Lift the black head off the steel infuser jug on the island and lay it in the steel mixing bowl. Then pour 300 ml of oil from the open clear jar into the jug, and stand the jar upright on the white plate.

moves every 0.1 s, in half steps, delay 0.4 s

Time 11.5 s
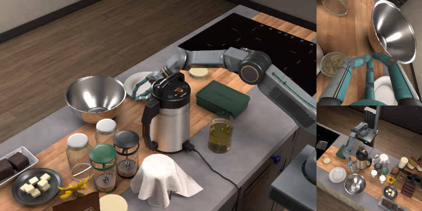C539 R481781609426563478464489592003t500495647i513509650m494505647e591721581

hold
R500496500t500499500i495496497m498499500
R497494501t500484500i505502497m488505500
R495492501499502502500t500476500i516508497m478511499
R492490502t500475500i519510499m479511500
R489488503
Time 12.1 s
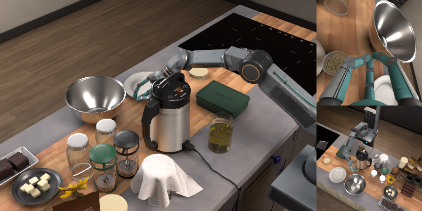C539 R482781609426563478464489592003t500495647i513509650m494505647e592720580

R489486503500502500500m493504500
R489488503500504500500
R489486503
R489488503
R488488505499502502500
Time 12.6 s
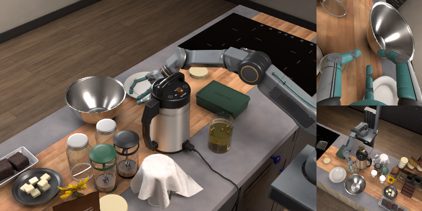C539 R479780610425563479464489593049t500467647i528516647m472516647e591722581

R488490505499504502500
R488490505
R485492503500504500500
R483496502
R480502498
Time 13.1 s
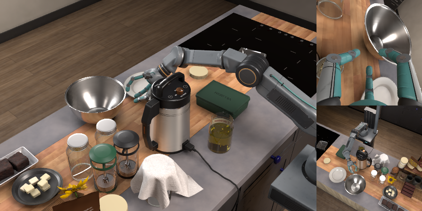C539 R476778610425563480467490594052t500466647i530517647m470517647e589725581

R481506496499502502500
R482512495
R482514495
R482518495500500500500
R482518495
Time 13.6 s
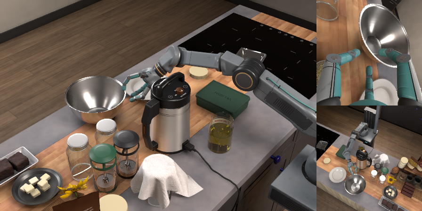C539 R472777611425563482469490594052t500466647i530517647m470517647e587729581

R487516495
R489512496
hold
hold
hold
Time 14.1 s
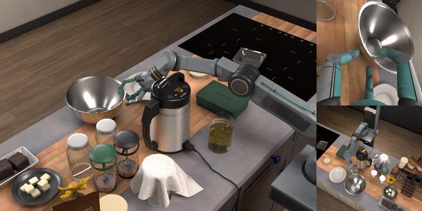C539 R468782609424563482469490595052t500466647i530517647m470517647e583736581

hold
Rt500506500i495498500m505497500
hold
Rt500506500i496498500
Rt500506500i496497500m505497500
Rt500506500i496497500m505497500
Rt500500499i496497500m505497500
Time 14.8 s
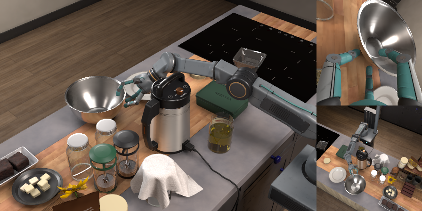C539 R466783609424563482469490595050t500467647i529517647m471517647e582740581

Ri495498500m501500500
Ri495498500
Rt500499500i495498500
Rt500499501i496497500
Ri496497500
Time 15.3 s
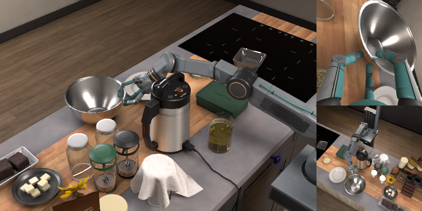C539 R466783609424563482469490595034t500476647i522513647m478513647e582740581

Rt500499500i496497500
Ri495497500
Ri495497500
Ri497498499
Rt500507498i492495495m510495496
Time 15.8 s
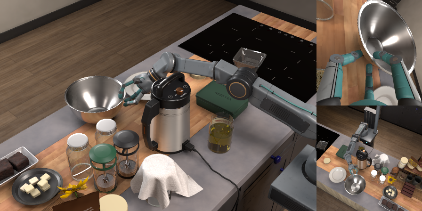C539 R466783609424563482469490595032t500473647i516509647m477513647e582740581

Rt500513496i485491490m518490492
Rt500517493i480489485m523487487
Ri480489486m522489488
Rm521491489
Rt500511496i482489487m520494490
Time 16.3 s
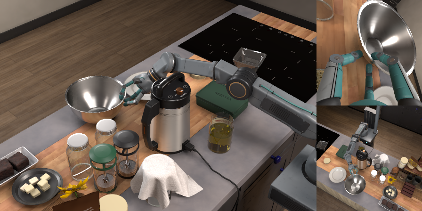C539 R466783609424563482469490595025t500475646i511506646m479511646e582740581

Rt500508497i483488488m521497491
hold
Rm522499490
R503496499m522500491
R505496499502498501500i482488487m522501491
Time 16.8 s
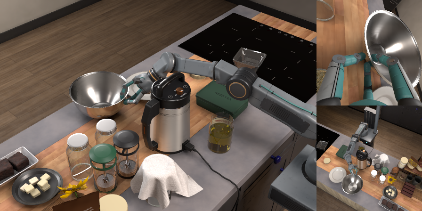C539 R466783609424563481469491595016t500482643i508506644m481505645e582740581

R511496497502494501500m522501491
R519496495502492501500m522502491
R526496494502488501500i481488486
R533494491502484501500t500505498m521502491
R538496490500482500500m521502491
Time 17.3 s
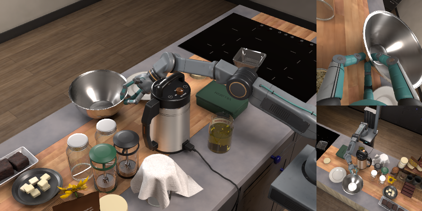C539 R467783609425563481468491594016t500482643i509505645m482505645e582740581

R539496488500480500500
R536496489499480502500t500504498m521503491
R531496490499484502500
R525494493501488503500
R519494495502490501500t500503499m521503491
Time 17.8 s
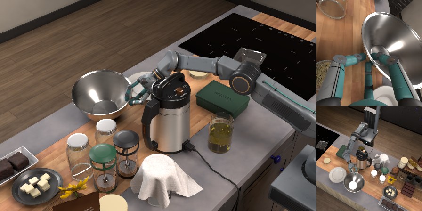C539 R473783607427563473459490590015t500483643i510505645m484506644e585735582

R514496496
Rt500502499i479489485
Ri478489484
hold
hold
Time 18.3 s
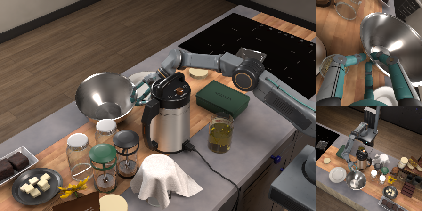C539 R478783605430563466449490586014t500484643i511504646m484507644e587732583

R503496499499500502500i477489484m520503492
R503496499497500501500t501501500
R502498501495502501500i477489483
R502498501492502502500t501501500
R503498502489502503500t501501500i476489482m519502492
R504498500485504503500t501501500
R506498501483504502500t500505497i481491487m515493491
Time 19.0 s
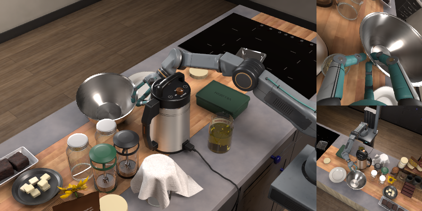C539 R479783605431563465449491585014t500484642i511504646m485507644e587732584

R504500500480504502500i481492488
R506500501482504503500m515493492
R503502502483504502500m516495492
R504500500486504501500i484493489m518498492
R504500500488504500500i484493489m518497492
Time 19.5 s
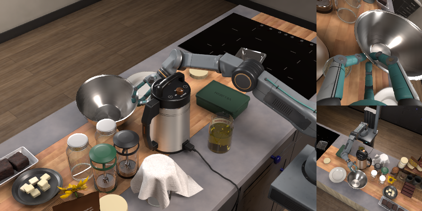C539 R479784605430560461451499587013t500485642i511502645m485507643e587734585

R504498500492502502500m517497492
hold
R503498499497500501500
Ri483494489
hold
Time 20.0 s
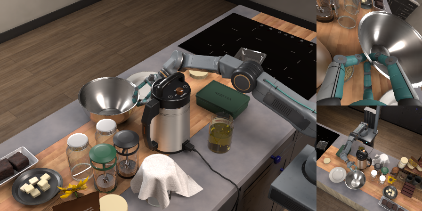C539 R479784605428554456454511588011t500485642i508502644m483503643e588737587

hold
Rt500502499i491497495m508499497
Rt500499500i500499500m501500500
Rt500498500i502501500m498501500
Rt500496500i504502500m496502500
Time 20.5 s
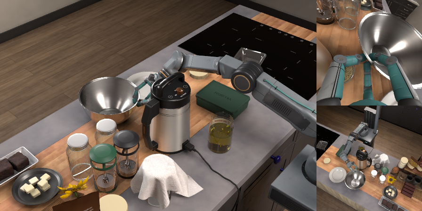C539 R479784605428553455454513588011t500486641i508502644m483503643e588737588

Rt500486502i515510500m490508501
Rt500478504i521514501m488512502
Rt500475505i517512502m492510503
Rt500489503i509507501m496507502
Rt500501502i503503501
hold
Rt500504500
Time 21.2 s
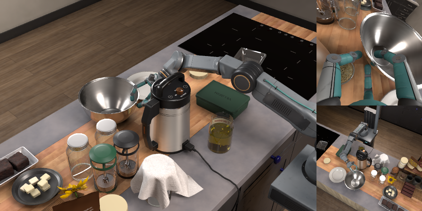C539 R479784605428553455454513588043t500468644i524512645m473512645e588737588

Rm499501500
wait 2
R507490504t500499500i501501500m498501500
R515482511
R526466519t500499500
R535454527t500499500
R544444532
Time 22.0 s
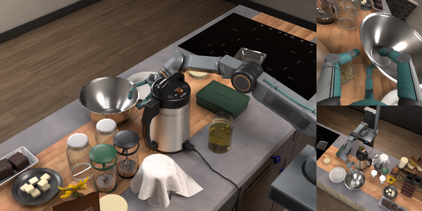C539 R479784605428553455454513588053t500465646i530517647m470517646e588737588

R551440532503502499500
R565430523505508499500
R578420513507514495500
R590412503510518494500
R595410499511520493500
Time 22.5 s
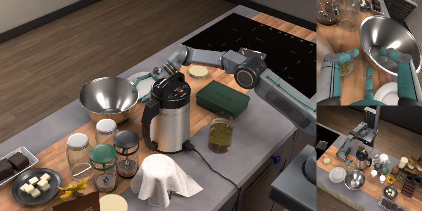C539 R484777610428553455454512588056t500464646i531518647m469518646e591733590

R597410496514520492500
R597410496514522492500
R598410494514522492500
R596410493515524490500
R591408485515526490500
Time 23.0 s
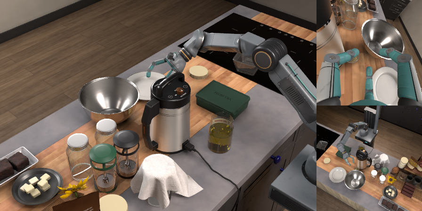C539 R501761614425557466464508593056t500464646i531518647m468518646e606708584

R587408476516528488500
R577412459518530489500
R562418444519532488500
R542428427521534487500
R524438417521534487500
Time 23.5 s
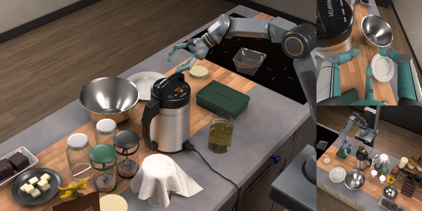C539 R522741614424564487482499598056t500464646i531518647m468518646e626686569

R504452408520534489500
R488462401518534489500
R474472397518532489500
R465480397517530491500
R458486400516528493500
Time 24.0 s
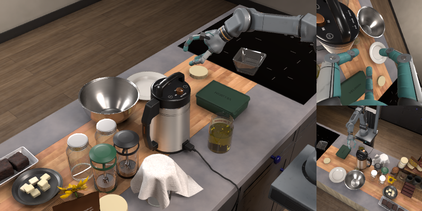C539 R535724602431571515506484599056t500464646i531518647m468518646e643674547

R456490403516528493500
R458492412516526493500
R464494422513522494500
R473496443509516496500
R482498462506510497500
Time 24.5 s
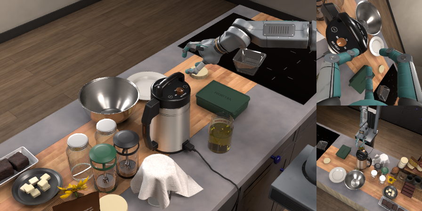C539 R530719580443572540526470591056t500464646i531518647m468518646e643673537

R492498482
hold
hold
hold
hold
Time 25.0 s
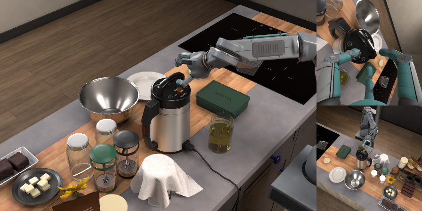C539 R523718564454569555539460583056t500464646i531518647m468518646e632676532

hold
R501502505
hold
hold
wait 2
R499504506
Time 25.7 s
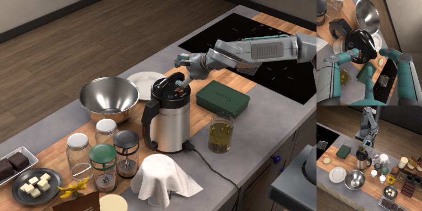C539 R523718563454569556539459583056t500464646i531518647m468518646e631676532

R494510510
R486522520
R481532529
R476538534
R474540538
R475540536500498500500
R477538535
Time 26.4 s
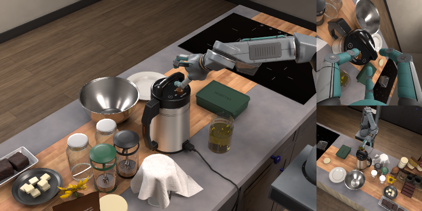C539 R521721565454569556539459583056t500464646i531518647m468518646e628677532

R482532527
R486522520
hold
hold
hold
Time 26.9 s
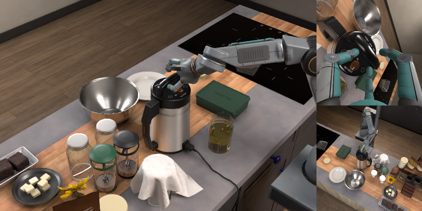C539 R515729572454569555538459583056t500464646i531518647m468518646e623679534

R503498502
hold
Rt500510500i491495500m509495500
Rt500517500i491495503m511494501
Ri491495502m511494501
Ri489494500m509495500
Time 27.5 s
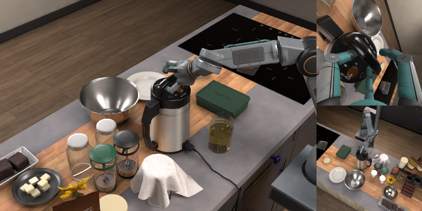C539 R513732574454569555538459583056t500464646i531518647m468518646e621680535

Ri486492497
Ri486492496
Rt500501500i487493496
Rt500502500i486492495
Ri486492495m501500500
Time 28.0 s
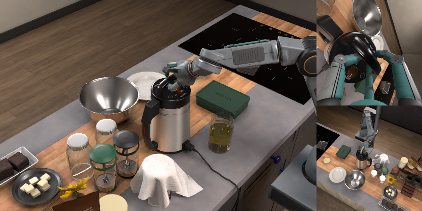C539 R513732575454569555538459583027t500480647i519511648m481511647e621680535

Rt500503500i485492494m502500500
Rt500503499i486492493m504500499
Rt500504498
Rm505500499
hold
R504496500
R504488500501500498500
R504474500
R504448500
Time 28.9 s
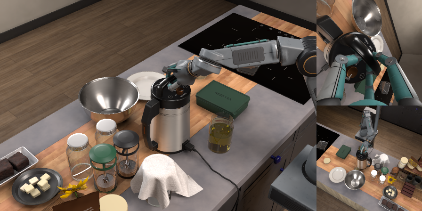C539 R513732575454569555538459583017t500482646i511506648m484510647e621680535

R504418500t500501500m501502499
R508392498t500503499m502504498
R509378496502500504500t500505498m505507497
R512368495504500505500t500507497m508510497
R515360495508500507500t500508496m511512497
R515358495509500508500t500508496m513512498
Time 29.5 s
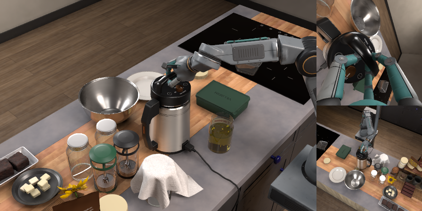C539 R513726575455570556537458583018t500479647i509505648m481507647e621680535

R508360498510500510500
R481380510513494514500
R447406525516488521500
R414444541518482524500
R393474549521478528500
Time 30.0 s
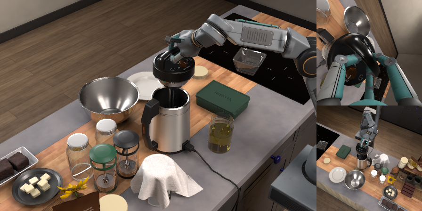C539 R515698574452566558539457581017t500482646i509507648m483511646e620681535

R386500554521474528500
R385514556519470527500
R388528558516468525500
R393540561514466524500
R400552562510464522500
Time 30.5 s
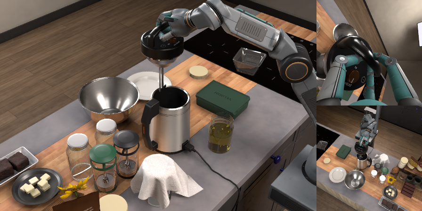C539 R501681579438552559537453580017t500484645i510507649m485513646e608688537

R406560564509464521500
R412566560507466520500
R418572554506470517500
R427580543505474515500
R437584533505480512500
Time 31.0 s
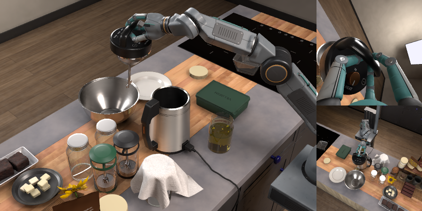C539 R474689591418534546526450583016t500484644i510507649m485513646e598697547

R446588522502486508500
R455590514501490505500
R463594504
R470594499
R474590497501498503500
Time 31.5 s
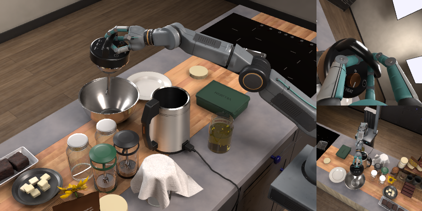C539 R454708601407523528513449585016t500485644i510507649m485514646e585715559

R477580496
R483562497
R492538498
R501514498
R505502499
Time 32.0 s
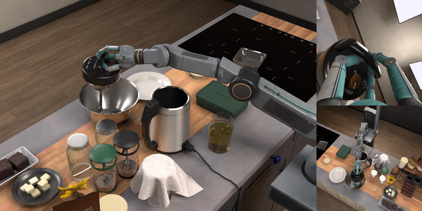C539 R445729602405521523510449586016t500485644i509507648m485514646e579727562

hold
hold
hold
hold
hold
